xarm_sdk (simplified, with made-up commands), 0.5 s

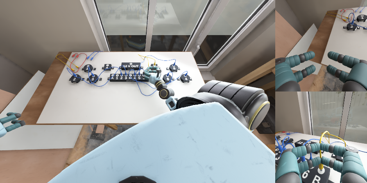R 448 -314 103, 99 -9 -5, -9 -100 0, 0, tips 19 -7 109, 19 3 109, -19 5 108, -19 -7 108. L 460 395 182, 78 0 -62, -18 -95 -23, 26, tips 19 21 109, 19 -21 109, -19 -21 109, -19 21 109. Base. Head -30 61. Camera 107 -32 575, 41 -24 -88, -51 -86 0
right.set_servo_cartesian([447.9, -313.9, 102.7, -179.0, -87.1, -6.2])
right.set_gripper_position(0)
right.move_thumb(18.6, -7.2, 108.5)
right.move_index(18.6, 2.9, 108.9)
right.move_middle(-18.6, 5.4, 108.4)
right.move_ring(-18.6, -7.4, 107.9)
left.set_servo_cartesian([459.8, 394.6, 182.4, -159.4, -48.3, -26.6])
left.set_gripper_position(196)
left.move_thumb(18.5, 21.0, 109.1)
left.move_index(18.6, -21.0, 109.1)
left.move_middle(-18.6, -20.6, 108.8)
left.move_ring(-18.6, 20.8, 109.0)
base.move(0.0, 0.0, 0.0)
head.move(-30.4, 61.5)

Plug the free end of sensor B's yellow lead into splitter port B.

right.set_servo_cartesian([447.3, -312.3, 86.5, -178.7, -86.9, -6.5])
right.set_gripper_position(4)
right.move_thumb(18.6, 5.6, 97.5)
right.move_index(18.6, -15.9, 89.9)
right.move_middle(-18.6, -11.6, 91.1)
right.move_ring(-18.6, 9.3, 91.8)
left.set_servo_cartesian([458.7, 395.4, 182.6, -159.4, -48.3, -26.6])
left.set_gripper_position(194)
left.move_thumb(18.5, 20.7, 109.0)
left.move_index(18.6, -20.6, 109.0)
left.move_middle(-18.6, -20.6, 108.7)
left.move_ring(-18.6, 21.5, 108.9)
base.move(0.0, -0.1, 0.0)
head.move(-30.3, 61.5)
